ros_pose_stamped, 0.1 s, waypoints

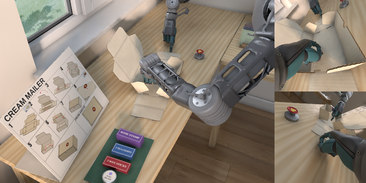R 418 -349 6, -1 2 -100, 10 100 2, 0, tips 32 78 95, 30 111 121, 5 40 64, -10 37 59. L 461 56 15, -2 6 -100, -24 97 7, 0, tips 32 -78 94, 29 -110 121, 6 -40 64, -10 -38 59. Base. Camera 319 1049 873, 16 -74 -66, -98 -19 -2
right_pose: {position: {x: 0.4178, y: -0.3493, z: 0.0056}, orientation: {x: -0.049, y: -0.999, z: -0.008, w: 0.008}}
right_gripper: {position: 0.0000}
right_thumb: {thumb_x: 0.0323, thumb_y: 0.0784, thumb_z: 0.0948}
right_index: {index_x: 0.0301, index_y: 0.1114, index_z: 0.1209}
right_middle: {middle_x: 0.0054, middle_y: 0.0400, middle_z: 0.0639}
right_ring: {ring_x: -0.0098, ring_y: 0.0374, ring_z: 0.0587}
left_pose: {position: {x: 0.4613, y: 0.0558, z: 0.0151}, orientation: {x: 0.122, y: -0.992, z: -0.033, w: 0.006}}
left_gripper: {position: 0.0000}
left_thumb: {thumb_x: 0.0322, thumb_y: -0.0784, thumb_z: 0.0941}
left_index: {index_x: 0.0286, index_y: -0.1096, index_z: 0.1214}
left_middle: {middle_x: 0.0056, middle_y: -0.0401, middle_z: 0.0641}
left_ring: {ring_x: -0.0099, ring_y: -0.0381, ring_z: 0.0589}
base: {forward: 0.0000, left: 0.0000, turn_left: 0.000}

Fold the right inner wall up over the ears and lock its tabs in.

right_pose: {position: {x: 0.4165, y: -0.3489, z: 0.0028}, orientation: {x: -0.051, y: -0.999, z: -0.004, w: 0.007}}
right_thumb: {thumb_x: 0.0320, thumb_y: 0.0777, thumb_z: 0.0945}
right_index: {index_x: 0.0281, index_y: 0.1095, index_z: 0.1218}
right_ring: {ring_x: -0.0096, ring_y: 0.0371, ring_z: 0.0591}
left_pose: {position: {x: 0.4599, y: 0.0617, z: 0.0029}, orientation: {x: 0.129, y: -0.990, z: -0.063, w: 0.007}}
left_thumb: {thumb_x: 0.0329, thumb_y: -0.0775, thumb_z: 0.0943}
left_index: {index_x: 0.0239, index_y: -0.1012, index_z: 0.1243}
left_middle: {middle_x: 0.0056, middle_y: -0.0402, middle_z: 0.0643}
left_ring: {ring_x: -0.0099, ring_y: -0.0381, ring_z: 0.0588}
base: {forward: -0.0002, left: 0.0002, turn_left: 0.000}
